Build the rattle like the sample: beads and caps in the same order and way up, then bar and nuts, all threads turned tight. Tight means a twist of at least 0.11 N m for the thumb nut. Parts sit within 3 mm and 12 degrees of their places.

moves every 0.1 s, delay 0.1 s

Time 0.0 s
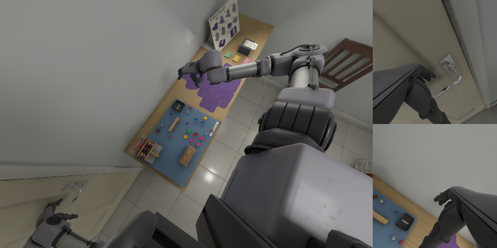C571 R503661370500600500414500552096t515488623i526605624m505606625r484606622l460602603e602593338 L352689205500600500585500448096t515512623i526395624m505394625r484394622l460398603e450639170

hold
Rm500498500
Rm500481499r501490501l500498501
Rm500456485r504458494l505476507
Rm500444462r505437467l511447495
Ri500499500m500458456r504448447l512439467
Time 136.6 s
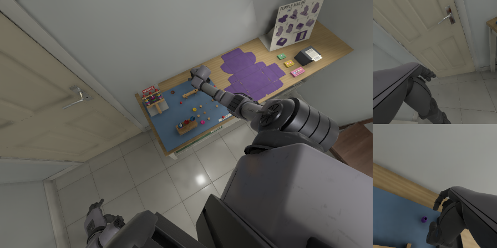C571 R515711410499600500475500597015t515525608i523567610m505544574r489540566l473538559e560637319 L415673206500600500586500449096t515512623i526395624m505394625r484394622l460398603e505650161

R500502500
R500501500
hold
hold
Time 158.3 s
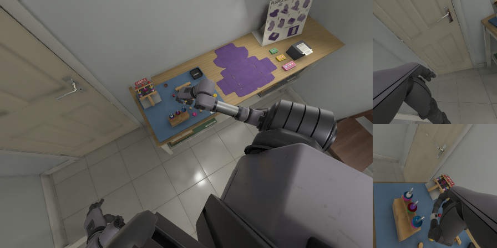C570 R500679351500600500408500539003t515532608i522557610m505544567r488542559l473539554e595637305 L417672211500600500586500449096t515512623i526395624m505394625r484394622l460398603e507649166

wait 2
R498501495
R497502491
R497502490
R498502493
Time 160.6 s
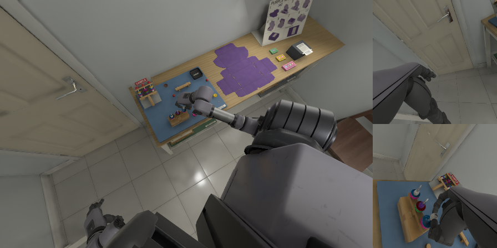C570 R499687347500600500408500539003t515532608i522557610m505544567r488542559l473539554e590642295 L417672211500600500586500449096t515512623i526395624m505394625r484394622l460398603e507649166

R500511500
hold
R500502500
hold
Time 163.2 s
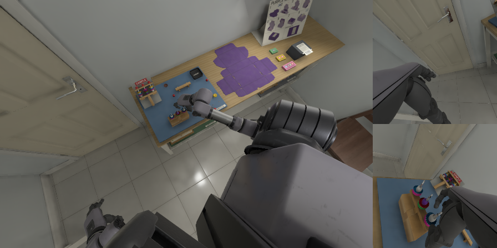C570 R499691347500600500408500539024t515519609i523573609m505543574r489540566l473538559e589642294 L417672211500600500586500449096t515512623i526395624m505394625r484394622l460398603e507649166

R504500520
R506515533500501500500
R508526540500502500500
R508532539500502500500
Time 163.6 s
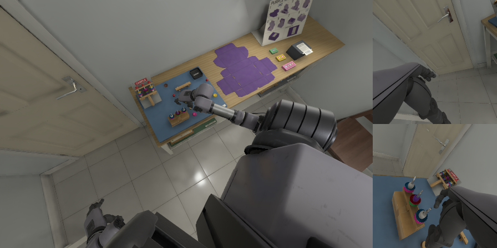C570 R501693357500600500408500540024t515519609i523573609m505543574r489540566l473538559e590639305 L417672211500600500586500449096t515512623i526395624m505394625r484394622l460398603e507649166

R507534537500502500500
R506532534500502500500
R505523524
R504516516501501500500
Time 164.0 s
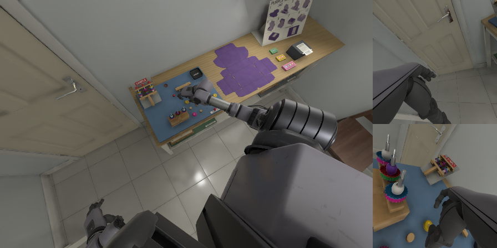C570 R503706371500600499409500542024t515519609i523573609m505543574r489540566l473538559e585639310 L417672211500600500586500449096t515512623i526395624m505394625r484394622l460398603e507649166

R502510509
R501506505
hold
hold
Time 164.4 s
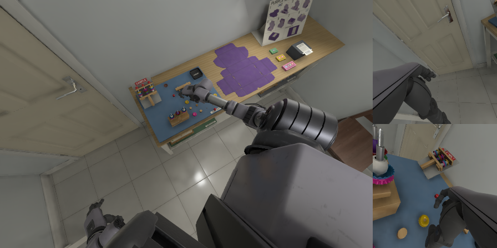C570 R504711376500600500410500543024t515519609i523573609m505543574r489540566l473538559e582639312 L417672211500600500586500449096t515512623i526395624m505394625r484394622l460398603e507649166

hold
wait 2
R499507498
R498514496
R497517496
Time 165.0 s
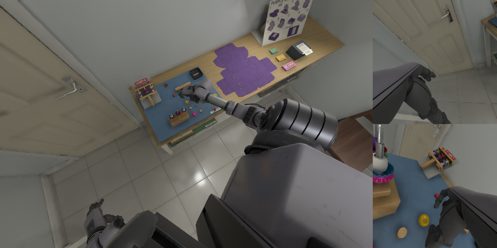C570 R504713375500600500410500543024t515519609i523573609m505543574r489540566l473538559e580640311 L417672211500600500586500449096t515512623i526395624m505394625r484394622l460398603e507649166

R498516498
R500514499
R500511499
R500508500
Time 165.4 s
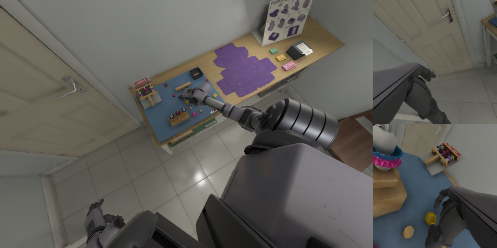C570 R504719374500600500410500543024t515519609i523573609m505543574r489540566l473538559e577642309 L417672211500600500586500449096t515512623i526395624m505394625r484394622l460398603e507649166

R500504501
hold
hold
hold
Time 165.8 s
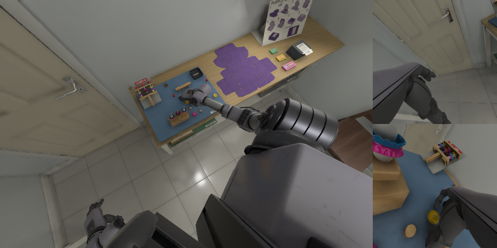C570 R504721374500600500410500543024t515519609i523573609m505543574r489540566l473538559e576642309 L417672211500600500586500449096t515512623i526395624m505394625r484394622l460398603e507649166

Rt501504499i500497500
Rt500505499i499495500
Rt500505500
Ri500495500
Ri499495500
Rt500501500
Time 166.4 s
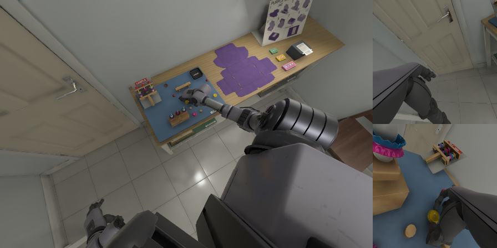C570 R504721374500600500410500543016t515525609i523567609m505543574r489540566l473538559e576642309 L417672211500600500586500449096t515512623i526395624m505394625r484394622l460398603e507649166

Rt500499500i500500501
Rt500500499i500499499m500500499r500500499l500500499
R500499500m500500497r500500497l500500498
R500496500t501502499i500496498l500500497
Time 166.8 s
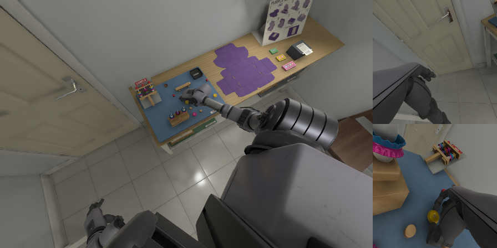C570 R504721374500600500410500543015t515524608i523566610m505543574r489540566l473538559e576642309 L417672211500600500586500449096t515512623i526395624m505394625r484394622l460398603e507649166

R500492500i500497500m500500497r500500497
R500487499t500502500m500500497r500501498l500501498
R498478496t500502500i500498500r500501498
R495467491t500502500i500497499l500501499
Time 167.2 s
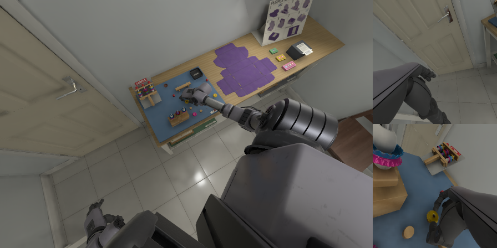C570 R503717374500600500410500543013t516525608i522564609m505544570r489540562l473538556e578641309 L417672211500600500586500449096t515512623i526395624m505394625r484394622l460398603e507649166

R491460485t500503500m500500499
R487456480
R484455476499499500500t500503499i500497499
R482456472
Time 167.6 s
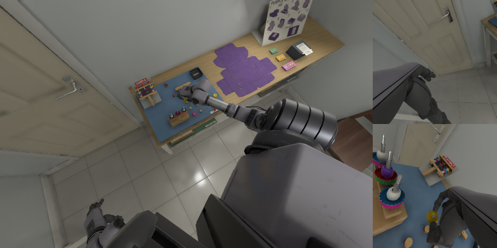C570 R500701368500600501410500543012t515526609i522563609m505544568r489541561l473539555e584640308 L417672211500600500586500449096t515512623i526395624m505394625r484394622l460398603e507649166

R480460469500499500500
R478464466500499500500
R476471464499499500500
R475482464499499500500
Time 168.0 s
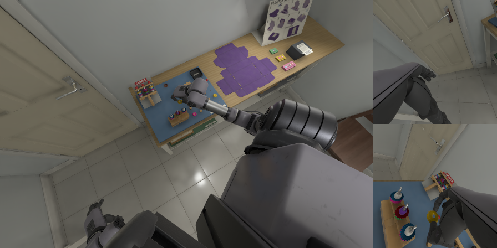C570 R490682353500600501409500542012t515526608i522563609m505544568r489541561l473539555e579645298 L417672211500600500586500449096t515512623i526395624m505394625r484394622l460398603e507649166

R479493469
R485501477500499500500
R492505488
R496505494
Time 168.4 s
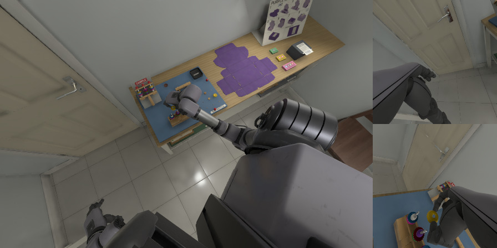C570 R483679342500600500409500541012t515526608i522563609m505544568r489541561l473539555e568649285 L417672211500600500586500449096t515512623i526395624m505394625r484394622l460398603e507649166

R498503497
hold
R500501500
hold
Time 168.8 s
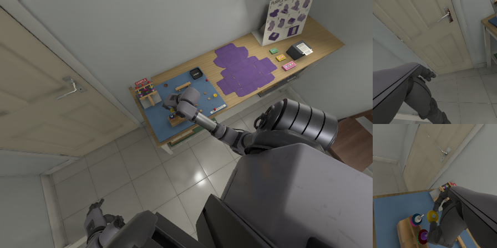C570 R482681340500600500409500541012t515526608i522563609m505544568r489541561l473539555e567650284 L417672211500600500586500449096t515512623i526395624m505394625r484394622l460398603e507649166

hold
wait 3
R498501495
R496502490
R495503488
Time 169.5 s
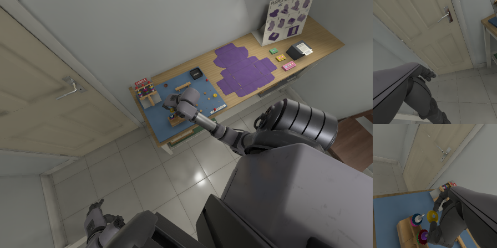C570 R481681339500600500409500541012t515526608i522563609m505544568r489541561l473539555e565650281 L417672211500600500586500449096t515512623i526395624m505394625r484394622l460398603e507649166

R496504491
R498505496
R500507498
R500508499
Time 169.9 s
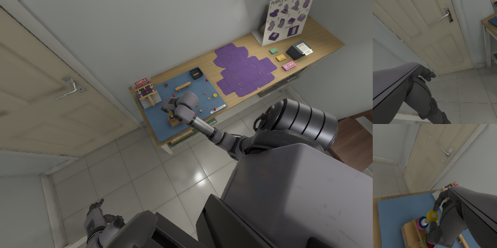C570 R480682336500600500409500541012t515526608i522563609m505544568r489541561l473539555e564650277 L417672211500600500586500449096t515512623i526395624m505394625r484394622l460398603e507649166

R500508500
R500508500
R500509500
R500509500
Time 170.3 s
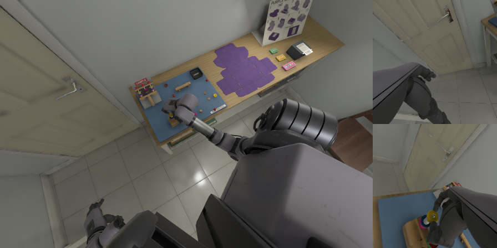C570 R480686336500600500409500541012t515526608i522563609m505544568r489541561l473539555e564650277 L417672211500600500586500449096t515512623i526395624m505394625r484394622l460398603e507649166

R500507500
R500504500
R500502500
hold
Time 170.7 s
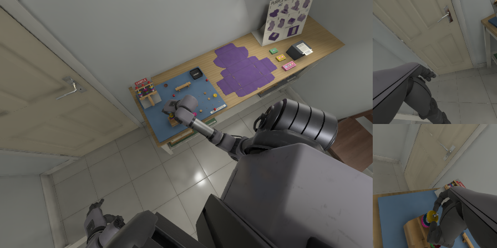C570 R480689336500600500409500541012t515526608i522563609m505544568r489541561l473539555e564650276 L417672211500600500586500449096t515512623i526395624m505394625r484394622l460398603e507649166

hold
R500503500
R500506500
R500505500
hold
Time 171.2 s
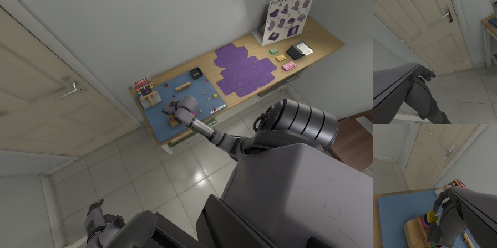C570 R480691336500600500409500541012t515526608i522563609m505544568r489541561l473539555e564650276 L417672211500600500586500449096t515512623i526395624m505394625r484394622l460398603e507649166

R500500500
hold
Rt501502500
Rt500501500i500499500
Rt500499500i500501500
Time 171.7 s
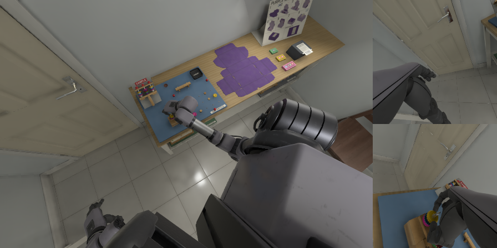C570 R480691336500600500409500541012t515526609i522563610m505544568r489541561l473539555e564650276 L417672211500600500586500449096t515512623i526395624m505394625r484394622l460398603e507649166

hold
Rt500499500i500501500
Rt500498500i500501500
Rt500496500i500503500
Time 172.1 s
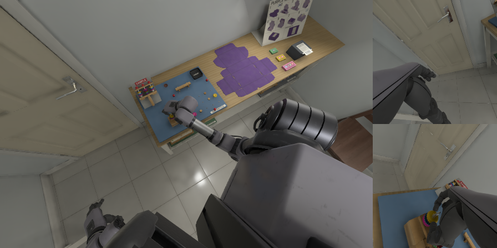C570 R480691336500600500409500541014t515525609i522565610m505544568r489541561l473539555e564650276 L417672211500600500586500449096t515512623i526395624m505394625r484394622l460398603e507649166

Rt500494500i501508500m500500502r500500502l500500501
Rt500495500i501508500m500500504r500499503l500499503
Rm500500505r500499504
Rl500499503
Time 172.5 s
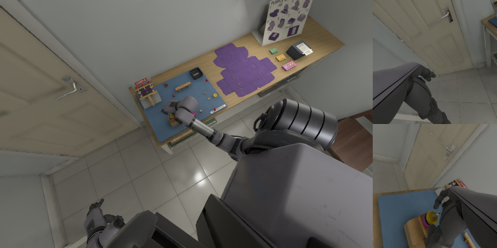C570 R480691336500600500409500541024t515519609i523572610m505543571r489540563l473538557e564650276 L417672211500600500586500449096t515512623i526395624m505394625r484394622l460398603e507649166

Rt501500500m500500502r500500502
hold
Rm500500501
Rt500501500
hold
R500499500
R500497500
R500494500
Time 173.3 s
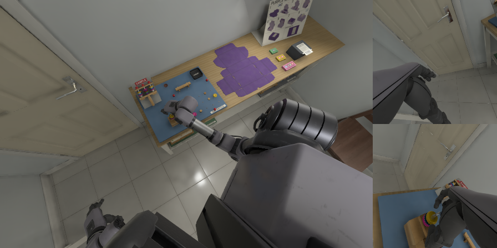C570 R480690336500600500409500541024t516519608i523573610m505543574r489540566l473537559e564650276 L417672211500600500586500449096t515512623i526395624m505394625r484394622l460398603e507649166

R501490501
R503486502
R513480505500501500500
R524476509500502500500
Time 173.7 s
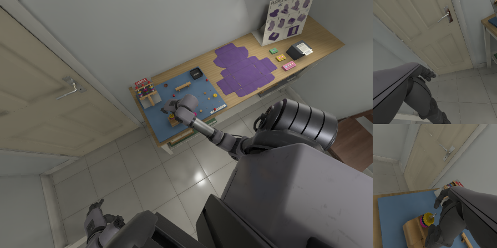C570 R481685336500600500409500541024t516519609i523573610m505543574r489540566l473537559e567650278 L417672211500600500586500449096t515512623i526395624m505394625r484394622l460398603e507649166

R536479514500503500500
R544485518500504500500
R548496519499505500500
R546507518499505500500
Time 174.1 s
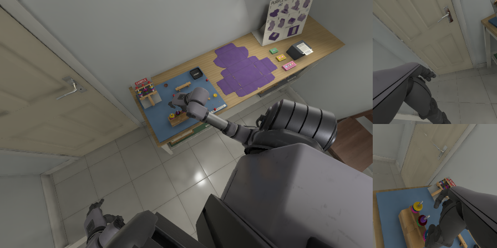C570 R497677343500600501411499546024t516519609i523573610m505543574r489540566l473537559e592641294 L417672211500600500586500449096t515512623i526395624m505394625r484394622l460398603e507649166

R541520516500505500500
R536532514500505500500
R526541510500505500500
R520547507500505500500
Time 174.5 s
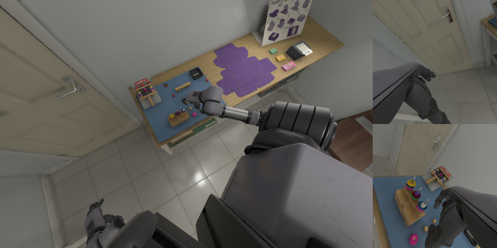C570 R512685349500600500414500551024t516519609i523573610m505543574r489540566l473537559e607630302 L417672211500600500586500449096t515512623i526395624m505394625r484394622l460398603e507649166

R511545504500505500500
R506541502500504500500
R503531501501503500500
R501520500
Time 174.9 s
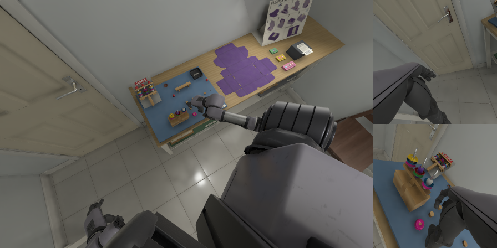C570 R518704351500600499418500557024t516519609i523573610m505543574r489540566l473537559e604635294 L417672211500600500586500449096t515512623i526395624m505394625r484394622l460398603e507649166

R501512500
R500506501
R500503501
hold
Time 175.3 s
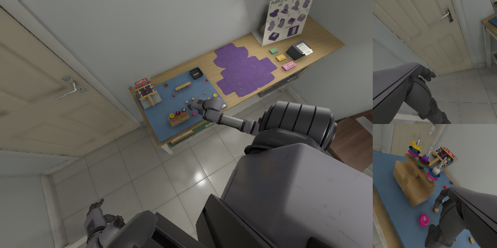C570 R519711351500600500419500558024t516519609i523573610m505543574r489540566l473537559e601637291 L417672211500600500586500449096t515512623i526395624m505394625r484394622l460398603e507649166

hold
hold
hold
R499506498
R497513496
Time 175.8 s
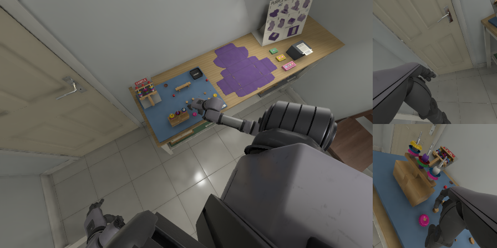C570 R519711351500600500419500558024t516519609i523573610m505543574r489540566l473537559e600638291 L417672211500600500586500449096t515512623i526395624m505394625r484394622l460398603e507649166

R497517496
R498517498
R500514499
R500511500
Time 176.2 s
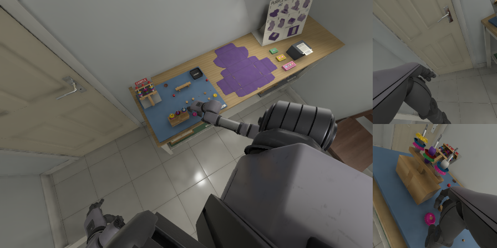C570 R518718350500600500419500558024t516519609i523573610m505543574r489540566l473537559e596641288 L417672211500600500586500449096t515512623i526395624m505394625r484394622l460398603e507649166

R500507500
R500504500
hold
hold
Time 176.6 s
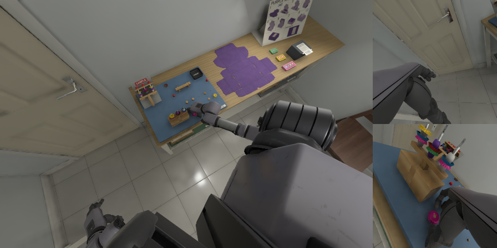C570 R518721350500600500419500558024t516519609i523573610m505543574r489540566l473537559e595641288 L417672211500600500586500449096t515512623i526395624m505394625r484394622l460398603e507649166

hold
Rt500504500i500496500
Rt500505500i500495500
Ri500495500
Ri500495500
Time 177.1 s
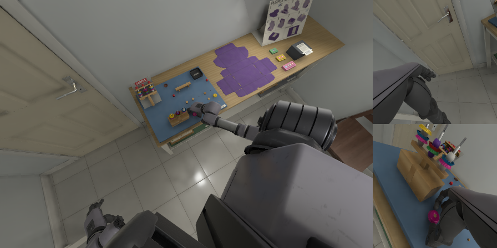C570 R518721350500600500419500558018t516523609i523569610m505543574r489540566l473537559e595641288 L417672211500600500586500449096t515512623i526395624m505394625r484394622l460398603e507649166

Ri500495500
Rt500501500i500495500
Rt500498500i500499500
Rt500501499i500498499m500500498r500500499l500500499
R500499500m500500497r500500497l500500498
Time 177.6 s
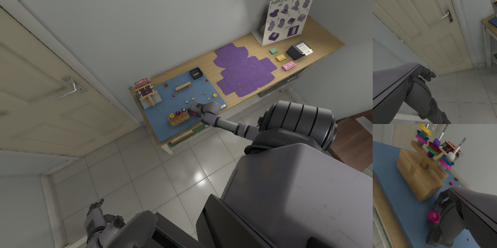C570 R518721350500600500419500558016t515523609i522565610m505543574r489540566l473537559e595641288 L417672211500600500586500449096t515512623i526395624m505394625r484394622l460398603e507649166

R500497500t500504499i500497499m500500497l500500497
R500493500m500500497r500500497
R500488500m500500497r500501498l500501498
R500479500i500497499r500501498
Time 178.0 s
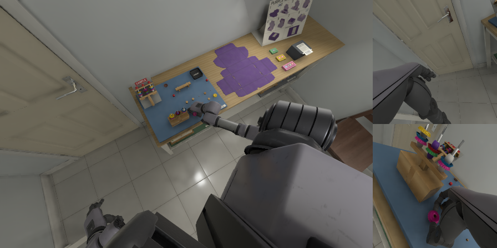C570 R518719350500600500419500558014t515525608i522564610m505543571r489540563l473538557e595641288 L417672211500600500586500449096t515512623i526395624m505394625r484394622l460398603e507649166

R499468500500499500500l500501499
R498458500500497500500
R496452500499495500500
R493451499499494500500
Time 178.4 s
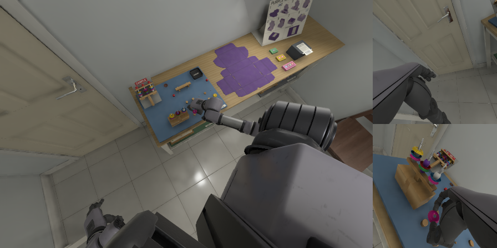C570 R517706350500600500418499557013t515526608i522564610m505543569r488541561l473539555e602636292 L417672211500600500586500449096t515512623i526395624m505394625r484394622l460398603e507649166

R488450498500493500500
R479456497500493500500
R468463496500493500500
R461476495500494500500
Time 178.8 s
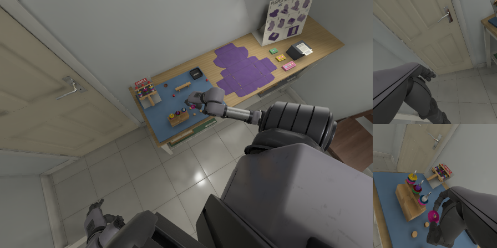C570 R512686349500600500412500548013t515526608i522564610m505543569r488541561l473539555e607630303 L417672211500600500586500449096t515512623i526395624m505394625r484394622l460398603e507649166

R459491493499495500500
R466502494499496500500
R475503496500497500500
R485502498
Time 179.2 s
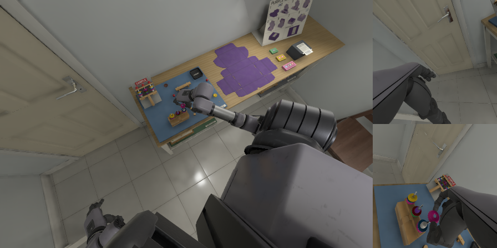C570 R496680346500600500409500541013t515526608i522564610m505543569r488541561l473539555e588642297 L417672211500600500586500449096t515512623i526395624m505394625r484394622l460398603e507649166

R491501499
R496501499
hold
R500500500
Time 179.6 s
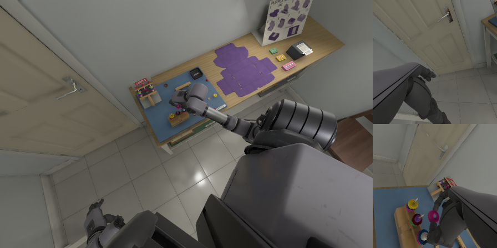C570 R491681346500600500408500540013t515526608i522564610m505543569r488541561l473539555e581645294 L417672211500600500586500449096t515512623i526395624m505394625r484394622l460398603e507649166

hold
hold
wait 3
R498501495
R496503489
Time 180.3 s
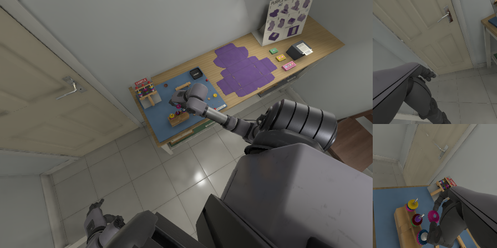C570 R491681345500600500409500540013t515526608i522564610m505543569r488541561l473539555e581646293 L417672211500600500586500449096t515512623i526395624m505394625r484394622l460398603e507649166

R495504488
R496505491
R498506496
R499507498
